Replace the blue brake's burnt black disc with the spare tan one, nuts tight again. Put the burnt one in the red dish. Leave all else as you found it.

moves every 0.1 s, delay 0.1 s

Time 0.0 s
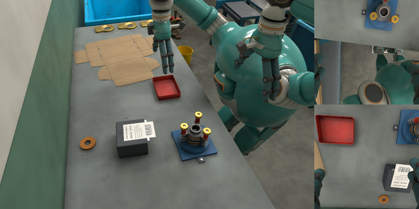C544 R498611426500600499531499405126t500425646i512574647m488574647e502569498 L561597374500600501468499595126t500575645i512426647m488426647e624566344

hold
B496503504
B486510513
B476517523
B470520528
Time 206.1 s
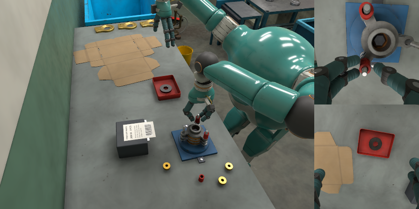C544 R500611469499600499541500409126t500425646i512574647m488574647e516582536 L532654390500600500403500477022t500520645i512481646m488481647e576590331

hold
hold
L500498500
L500492500
L500485500
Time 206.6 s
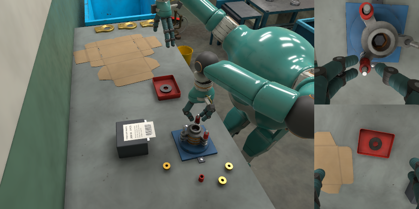C544 R500611469499600499541500409126t500425646i512574647m488574647e516582536 L532653390500600500403500477026t500522645i512479647m488479647e576590331

L500480499500501500500
L500479496500504500500t500501500i500499500m500499500
L500483486500513500500
L499490474500524500500
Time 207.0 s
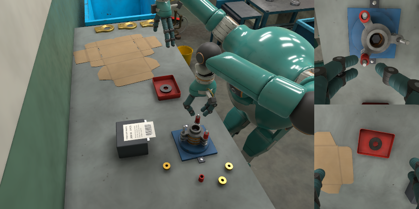C544 R500611469499600499541500409126t500425646i512574647m488574647e516582536 L532644389500600500402500482026t500522645i512479647m488479647e578587331

L499496462499535500500e520507483
L499499454499542500500
L499500451499546499500
L500501450499547499500
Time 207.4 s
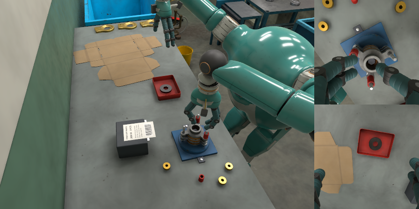C544 R500611469499600499541500409126t500425646i512574647m488574647e516581536 L531643372499600500407500536027t500523645i512478647m488478647e586590324

L499503451500547499500
L499508453500546499500
L499519459499540500500e517511490
L500530467499531500500
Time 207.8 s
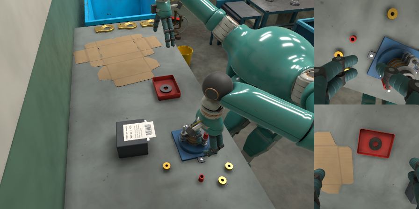C544 R500611469499600499541500409126t500425646i512574647m488574647e516582536 L531645350500600501451500587027t500523645i512478647m488478647e595597317

L500537479499521500500
L499539489500512500500
L499531495500506500500
L500521498
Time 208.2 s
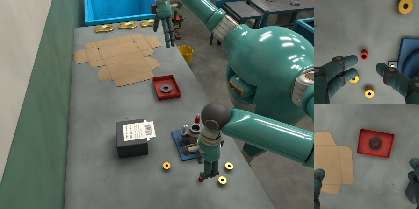C544 R500611469499600499541500409126t500425646i512574647m488574647e516581536 L530661342500600500477500597027t500523645i512478647m488478647e599603314

L500510501
L500503501
hold
hold
L501505500
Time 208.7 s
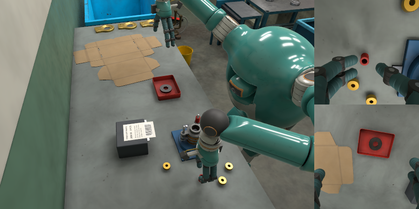C544 R500611469499600499541500409126t500425646i512574647m488574647e516581536 L530665342500600500478500597027t500523645i512478647m488478647e599605314

L501511499
L501514499
L500514500t500496500i500504500m500504500
L500512500t500492500i500507500m500507500
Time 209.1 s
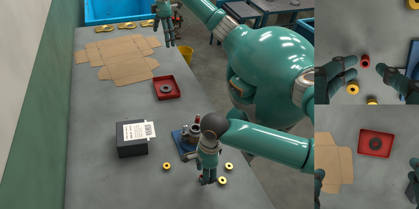C544 R500611469499600499541500409126t500425646i512574647m488574647e516581536 L531669342500600500478500597027t500523645i512478647m488478647e600607313

L500509500t500497499i500503499m500503499
Lt500498500i500503500m500503500
Lt500495500i500505500m500505500
L500500500t500496501i500504501m500504501
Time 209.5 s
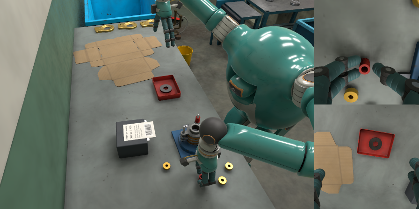C544 R500611469499600499541500409126t500425646i512574647m488574647e516581536 L531673342500600500477500597018t500518645i512483646m488483646e599608313

Lt500496500i500505500m500505500
Lt500497499m500503499
Lt500494497i500505498m500505498
Lt500490496i500507497m500507497
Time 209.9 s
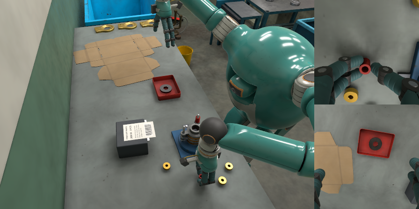C544 R500611469499600499541500409126t500425646i512574647m488574647e516581536 L531673342500600500477500597010t500514646i512487647m488487647e599608313

Lt500491496
L500499500i500507497
L500492500t500492497
L500482500
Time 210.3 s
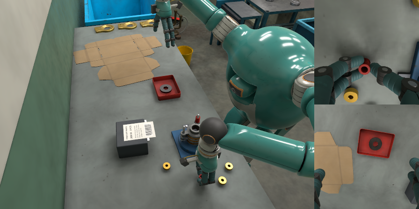C544 R500611469499600499541500409126t500425646i512574647m488574647e516581536 L531673342500600500477500597007t500512644i512488646m488488646e599608313

L499471502e501485503
L498461505e499483504
L497455510e495486505
L495456516e488485508
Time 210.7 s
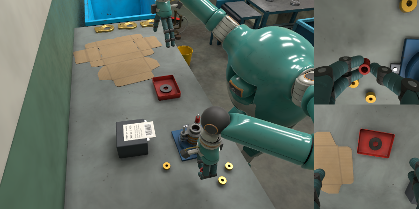C544 R500611469499600499541500409126t500425646i512574647m488574647e516581536 L530661343500600500477500597007t500512645i512488646m488488646e599603314

L491462526500499500500e482484511
L488469535
L487482541
L486492545
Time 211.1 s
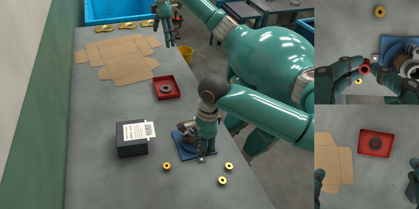C544 R500611469499600499541500409126t500425646i512574647m488574647e516581536 L527644354500600500477500597007t500512645i512488646m488488646e592597319

L485498545
L486499541
L490500531e481495515
L494500520
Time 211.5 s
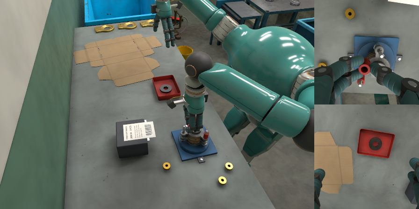C544 R500611469499600499541500409126t500425646i512574647m488574647e516581536 L521642373500600500477500597007t500512645i512488646m488488646e578595327

L497500510
hold
hold
hold
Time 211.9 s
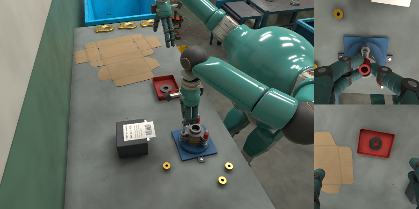C544 R500611469499600499541500409126t500425646i512574647m488574647e516582536 L519642378500600500477500597007t500512645i512488646m488488646e575594330

L498503498
L495505497
L496507498
L499509500
